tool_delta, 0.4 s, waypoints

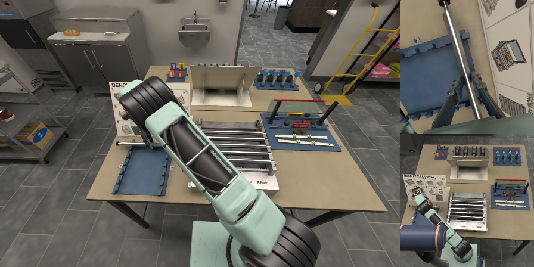R -263 676 502, 0 100 -1, 4 1 100, 24. Base. Head 3 50. Camera 715, 0 76 64, 100 0 0

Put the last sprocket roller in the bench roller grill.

R453508411500500500491
